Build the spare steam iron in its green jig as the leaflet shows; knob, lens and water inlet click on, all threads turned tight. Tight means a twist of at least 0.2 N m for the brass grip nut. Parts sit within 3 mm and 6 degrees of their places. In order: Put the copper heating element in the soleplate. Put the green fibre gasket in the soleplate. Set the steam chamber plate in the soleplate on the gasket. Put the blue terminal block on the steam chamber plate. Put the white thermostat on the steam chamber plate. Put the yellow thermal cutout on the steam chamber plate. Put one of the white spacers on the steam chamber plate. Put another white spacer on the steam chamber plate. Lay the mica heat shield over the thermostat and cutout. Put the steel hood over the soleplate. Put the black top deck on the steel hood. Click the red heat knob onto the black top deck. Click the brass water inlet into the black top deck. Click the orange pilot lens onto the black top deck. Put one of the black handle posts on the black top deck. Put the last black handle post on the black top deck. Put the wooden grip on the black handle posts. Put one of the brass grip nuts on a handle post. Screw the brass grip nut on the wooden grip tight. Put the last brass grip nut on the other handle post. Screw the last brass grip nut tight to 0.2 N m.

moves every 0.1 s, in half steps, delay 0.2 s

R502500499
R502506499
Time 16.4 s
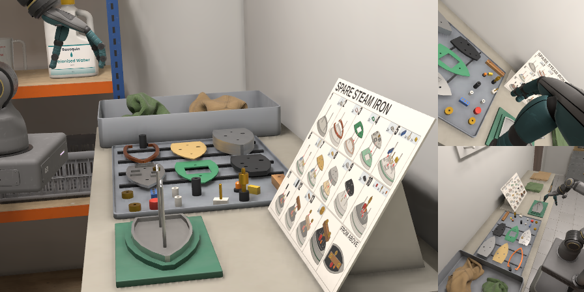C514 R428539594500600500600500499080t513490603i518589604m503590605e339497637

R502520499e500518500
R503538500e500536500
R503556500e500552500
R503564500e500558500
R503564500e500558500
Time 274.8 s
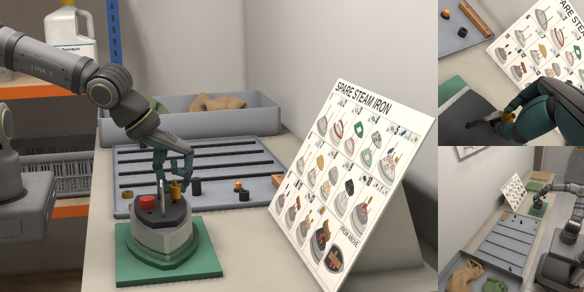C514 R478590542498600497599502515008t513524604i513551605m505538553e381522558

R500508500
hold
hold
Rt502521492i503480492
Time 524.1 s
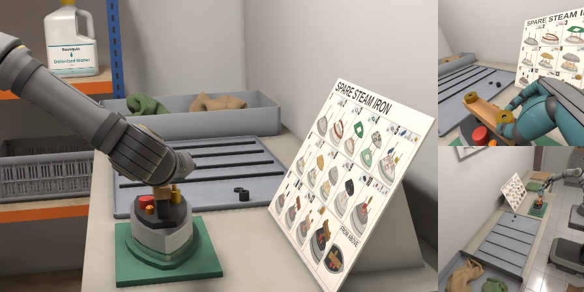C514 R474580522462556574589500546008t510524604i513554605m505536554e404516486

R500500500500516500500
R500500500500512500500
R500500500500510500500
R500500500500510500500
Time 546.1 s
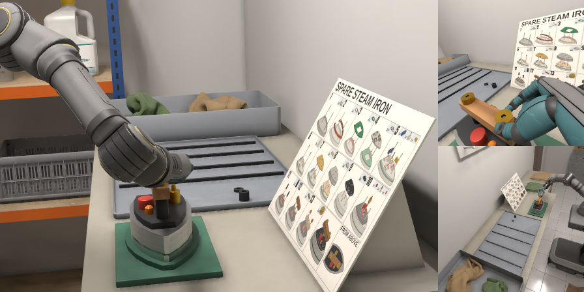C514 R474580522466556575591500541009t513523604i513554606m505537558e418518522

R496500498500522500500m500500498
R498500497500522500500
R499498498500518500500
R499498498500516500500t505528488m500500498
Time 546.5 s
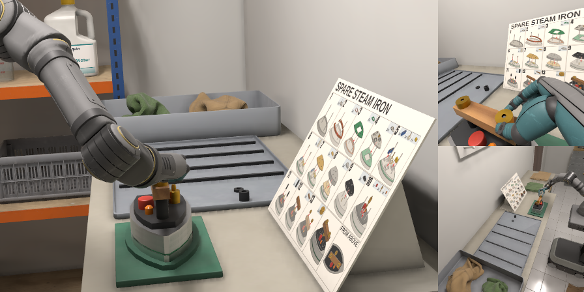C514 R474580522475556579595500530009t512524604i513554606m506537555e415515524

R499498498500512500500
hold
R500500500
R500500500500502500500
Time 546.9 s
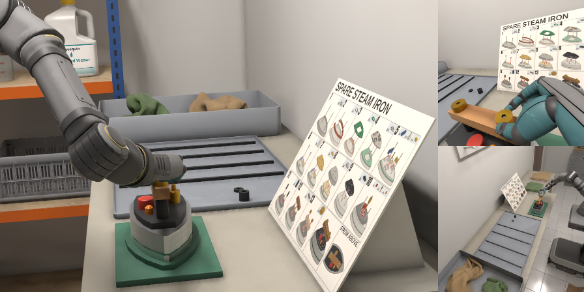C514 R474580522481556580597500523009t511524604i513554606m506537554e414513525

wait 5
R500500500500504500500
R500500500500508500500
R499500498500512500500t507528488m500501499
R497498500500514500500
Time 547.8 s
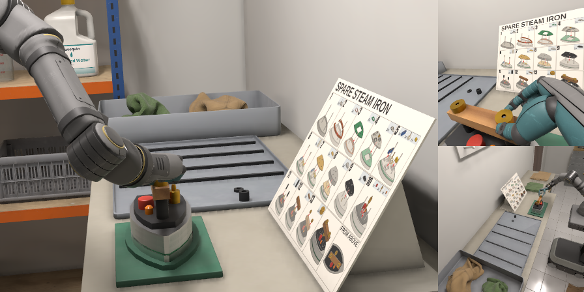C514 R474580522483556581598500521009t511524604i513554606m506537553e413512525

R497500500500516500500
R497500500500516500500
R499500498502516499500
R499498498502514499500
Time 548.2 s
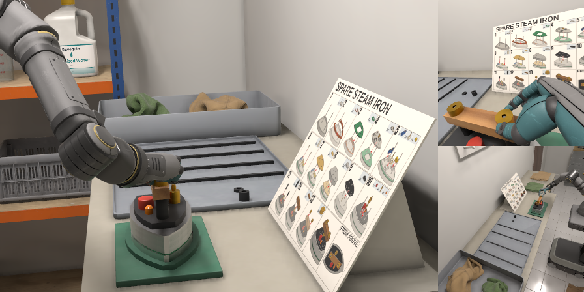C514 R473580522488556582599500515009t511524604i513554606m506538553e412511526

R499498498500510500500
R500498500500508500500
hold
hold
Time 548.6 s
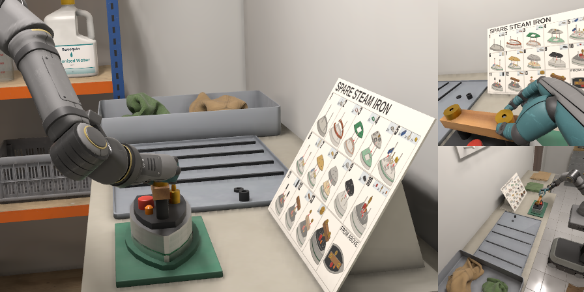C514 R473580522494556583600500508009t511524604i513554606m506538553e410508527

Rt509528488i506469484
hold
R502500499500502500500
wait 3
Rt507522492i505476490
Rt502508498i501491498
Rt500499500i500501500
Rt500499500i500501500
R500500500t500499500i500502500
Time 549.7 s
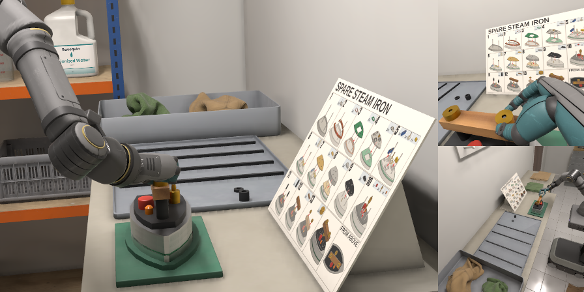C514 R473580522495556583600500507011t511523604i512555606m506538553e410508527

Rt500498500i500502500
Rt501495500i500506499m500500501
Rt501494500m500499505
Rt501497500
Rt501499500i500501500m500500505
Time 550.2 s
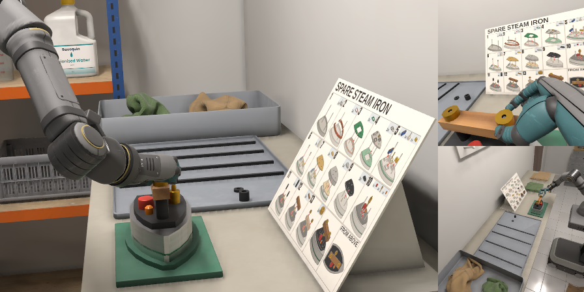C514 R473580522495556583600500506016t511520604i512558606m506538553e410508527

Rm500500505
hold
Rm500499503
Rm500500501
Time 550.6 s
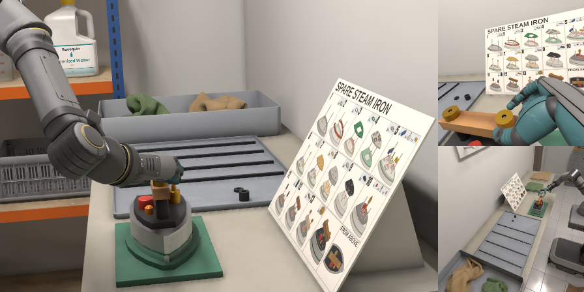C514 R473580522495556583600500506020t512517604i512562605m506537559e410508527

Rm500500501
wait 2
R500486500t500494501i500506500
R500474500498500501500t500488501i500512500
R497470500490502500500t500487500i500513500e477478516
R496474498480504500500
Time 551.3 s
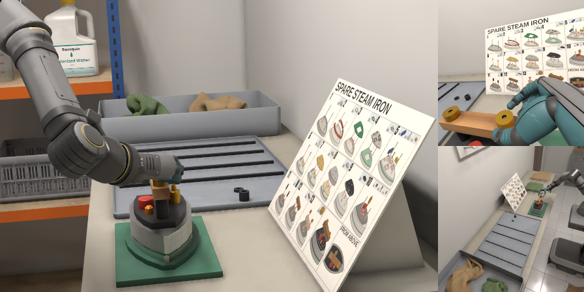C514 R473579522495556583600500506025t512514605i512565605m506537562e410508527

R488474497467506500500
R482470496460506501500
R478466495456506502500
R478466495454508503500
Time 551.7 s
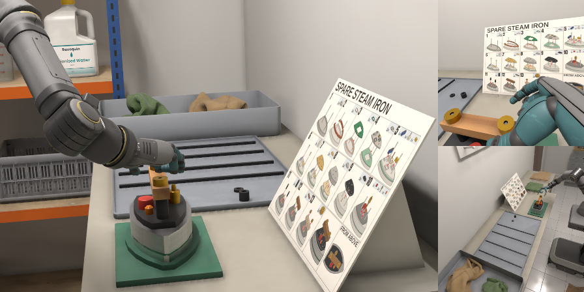C514 R472575522497567574600501503041t512503604i512576605m506537562e403502531

R481468495454508503500
R481470495453508501500e414458517
R481472495453508501500
R479472496453508501500
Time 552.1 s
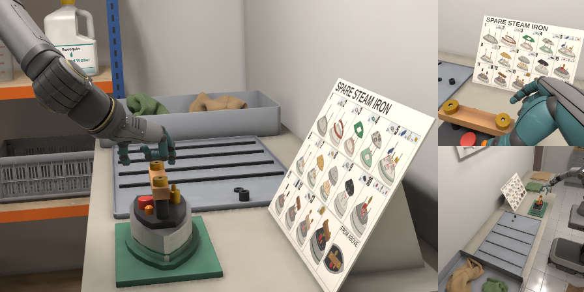C514 R469570520499584555600502499041t512503604i512576605m506537562e389494534

R480474498454506500500
R482474496456506502500
R483474498454506503500
R483472498456508502500
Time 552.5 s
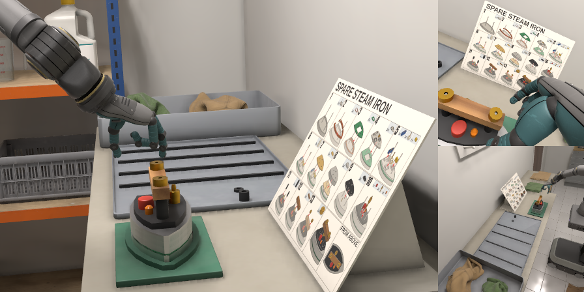C514 R465566519500595532600502494041t512503604i512576605m506537562e376489536

R484474500457506501500
R487476500464506500500
R490482500472504499500
R494488499480504500500
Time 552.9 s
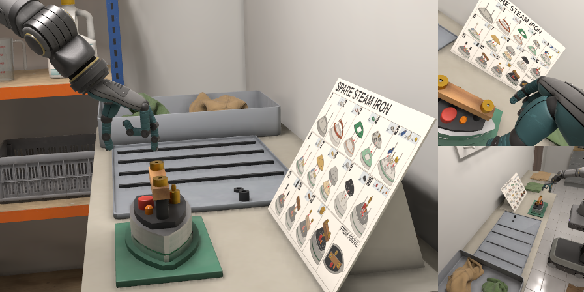C514 R463562518500600509599501490041t512503604i512576605m506537562e371492548

R497492500487502500500
R499496498
hold
hold
